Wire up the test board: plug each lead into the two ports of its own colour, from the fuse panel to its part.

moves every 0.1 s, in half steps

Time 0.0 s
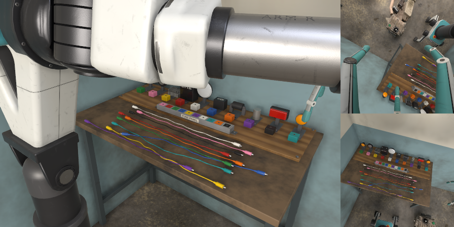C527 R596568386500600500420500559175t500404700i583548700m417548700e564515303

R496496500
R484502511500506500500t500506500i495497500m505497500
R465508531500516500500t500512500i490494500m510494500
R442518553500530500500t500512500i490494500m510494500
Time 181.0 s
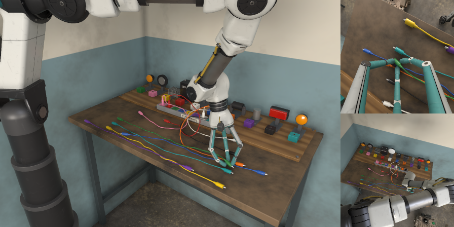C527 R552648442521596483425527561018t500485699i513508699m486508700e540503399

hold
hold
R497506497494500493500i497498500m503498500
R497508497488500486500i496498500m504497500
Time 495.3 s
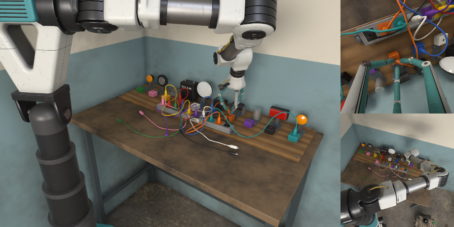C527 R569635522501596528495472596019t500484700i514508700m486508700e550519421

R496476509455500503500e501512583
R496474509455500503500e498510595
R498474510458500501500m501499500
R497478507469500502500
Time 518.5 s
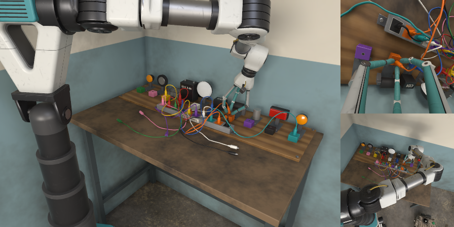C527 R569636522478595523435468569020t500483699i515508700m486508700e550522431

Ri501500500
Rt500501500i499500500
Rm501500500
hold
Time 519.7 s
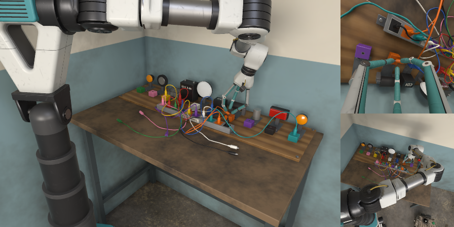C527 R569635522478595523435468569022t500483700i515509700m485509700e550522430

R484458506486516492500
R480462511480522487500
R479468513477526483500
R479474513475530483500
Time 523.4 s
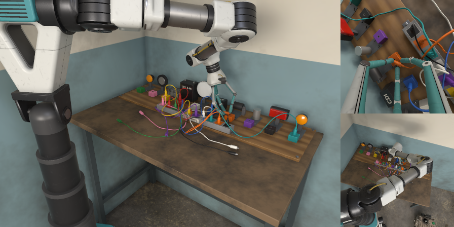C527 R564638524532594491409533525022t500482700i515508700m485509700e548527448

R499476497500502500500
R501470498503510508500
R501468498508518517500
R503470497511526524500
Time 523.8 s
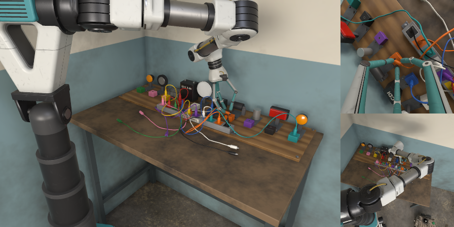C527 R565634524527596491409529531023t500482700i515509700m484509700e548526447

R503472497514528528500
R504476495513530530500
R503480497513530530500
R503486497513530530500
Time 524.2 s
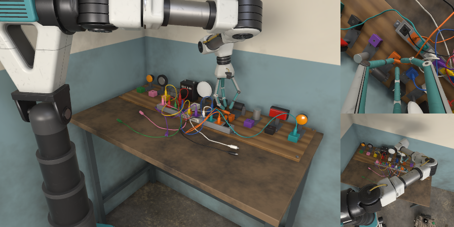C527 R565631524511599495412512546023t500482700i515509700m484509700e549524442

R503490497512528527500
R502494496509520519500
R499496497506512511500
R499496497
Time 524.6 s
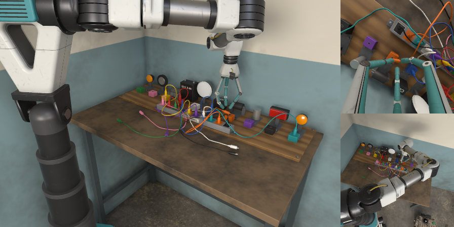C527 R564631524500600500417500556023t500482700i515509700m484509700e550523439

hold
hold
hold
hold
R497504497500494500500t500499500i501500500
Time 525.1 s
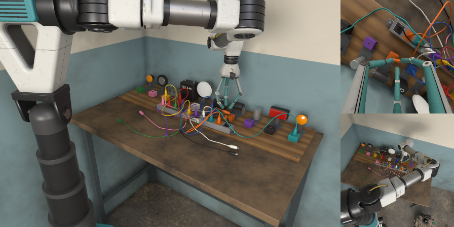C527 R565631524499600500417500556023t500482700i515509700m484509700e550523439

R498512495500488500500
R498520495500486500500
R498522495500486500500
R500522496
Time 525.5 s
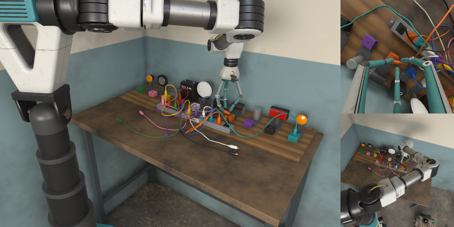C527 R565634524499600500414499550024t500481700i516509700m484509700e550524440

R500522496
R500522496
R497520497e498502514
R496514498
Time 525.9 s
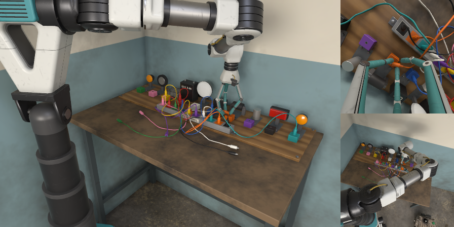C527 R565638523499600500413499549024t500481700i516509700m484509700e549524441

hold
hold
hold
hold
R501496498501500509500
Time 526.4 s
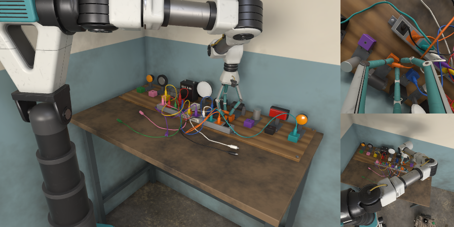C527 R565639523499600500413500549024t500481700i516509700m484509700e549524442

R503494499499502517500
R505494498500504524500
R505494498501504529500
R508494497501504529500
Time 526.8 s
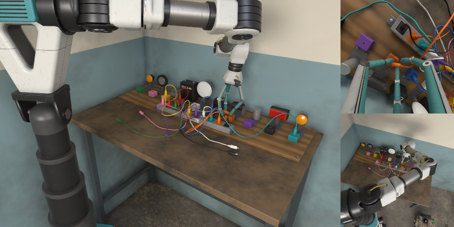C527 R565638523489599500414490550024t500481700i516509700m484509700e549524443

R507494499501504529500
hold
R499496497501502513500
R497496497500502504500
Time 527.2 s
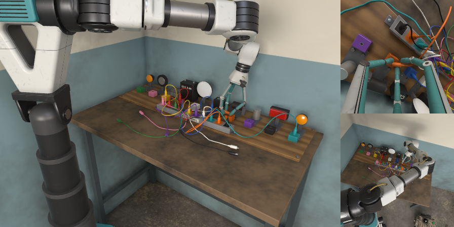C527 R565638523476597500417479552024t500481700i516509700m484509700e548526446

R497496497
hold
Rt500503500i497498500m503498500
Rt500506500i495497500m505497500
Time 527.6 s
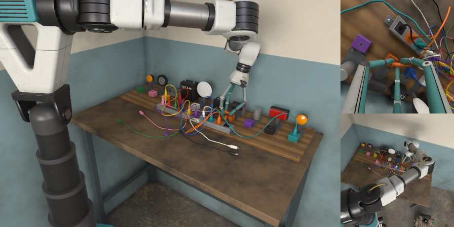C527 R565638523476597500417479552021t500483700i515508700m486508700e548526447

Rm505497500
Rt500506500i495497500m502499500
Rt500503498i495498498m506497497
Rt500508497i489494496m513492495
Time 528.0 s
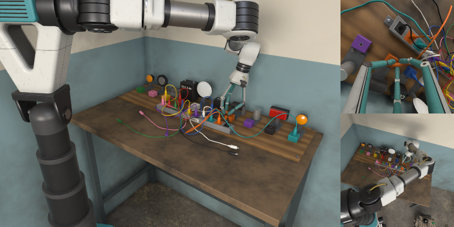C527 R565638523476597500417479552014t500488699i511506700m487508700e548526447

Rt500511495i484491492m520488491
Rt500512496i483492493m521489491
Rt500510496i484495493m521489491
Ri488501497m518488492
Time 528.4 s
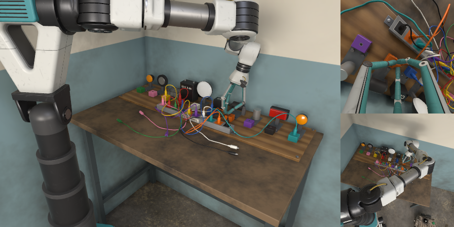C527 R565638523476597500417479552007t500492697i507500697m489509700e548526447

R496494498t500505498i490504498m515487493
R497488497t500503499i493506499m512488494
R495478496t500502500i492506499
R496470494i492506499m514488494
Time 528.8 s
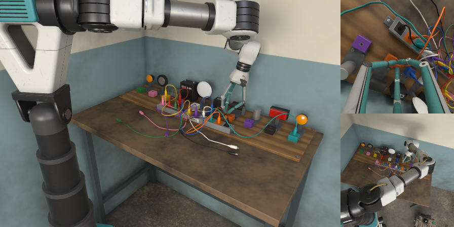C527 R565636523476597500417479552008t500491698i506503697m486507700e548525446

R494466493m517488493
R496464494
R493466495t500505498i493497497m516492494
R495472496
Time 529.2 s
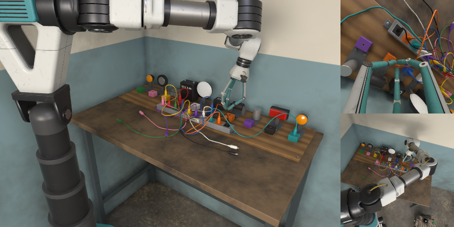C527 R565632523476597500417479552008t500492698i506502698m486507700e549524443

hold
hold
hold
Rt500504499i492500498m514489494
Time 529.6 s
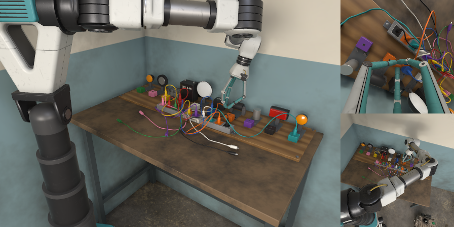C527 R565630522476597500417479552007t500492697i506501697m487508700e549523443

hold
R496494498
R493476501
R487452501
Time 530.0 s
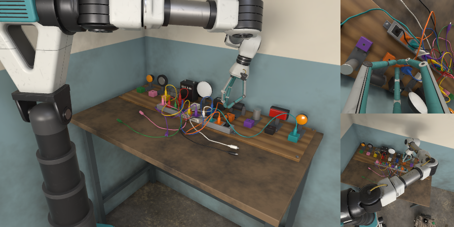C527 R565629523476597500417479552008t500491698i506501697m486507700e549523442

R477422499500502500500i492501497
R467402497498506499500
R456390490499514497500
R448386484498518495500
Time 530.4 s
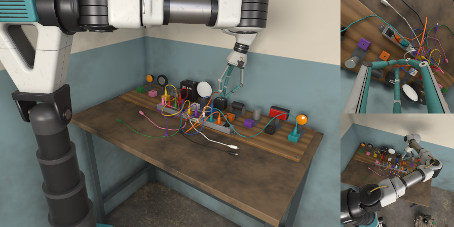C527 R560615522477597501420480556007t500492698i506501697m486507700e550520437

R440390472496522494500i492502498m514489494
R434396461496524494500
R429410443496528494500
R426422429496528494500
